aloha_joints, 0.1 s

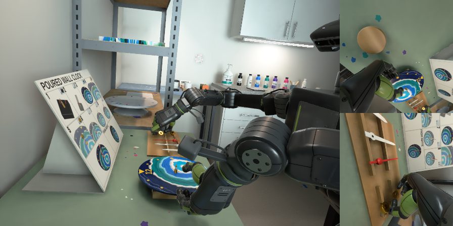R joints 68 68 -67 114 47 -70 8, 519 -357 848, 20 -50 -84, 88 47 -7, 18, tips 17 24 106, 17 70 108, 6 43 74, -10 40 66, -22 39 60. L joints 113 63 -114 107 -61 50 -49, 495 168 926, 24 -94 -25, -10 -28 95, 35, tips 15 -23 124, 21 -72 125, 4 -74 126, -12 -76 122, -27 -80 110. Torso joints 287. Base. Camera 589 604 1181, -11 -97 -24, -99 9 9
[1.975, 1.107, -1.987, 1.869, -1.058, 0.866, -0.846, 0.37, 0.015, -0.023, 0.124, 0.021, -0.072, 0.125, 0.004, -0.074, 0.126, -0.012, -0.076, 0.122, -0.027, -0.080, 0.110, 1.186, 1.188, -1.162, 1.983, 0.825, -1.215, 0.143, 0.19, 0.017, 0.024, 0.106, 0.017, 0.070, 0.108, 0.006, 0.043, 0.074, -0.010, 0.040, 0.066, -0.022, 0.039, 0.060, 0.287, 0.000, 0.000, 0.000]

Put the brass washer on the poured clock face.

[1.974, 1.107, -1.987, 1.869, -1.058, 0.866, -0.847, 0.36, 0.015, -0.023, 0.124, 0.021, -0.072, 0.125, 0.004, -0.074, 0.126, -0.012, -0.076, 0.122, -0.027, -0.080, 0.110, 1.187, 1.188, -1.162, 1.983, 0.825, -1.215, 0.142, 0.11, 0.017, 0.029, 0.106, 0.017, 0.065, 0.108, 0.006, 0.044, 0.074, -0.010, 0.040, 0.067, -0.021, 0.039, 0.060, 0.287, 0.000, 0.000, 0.000]
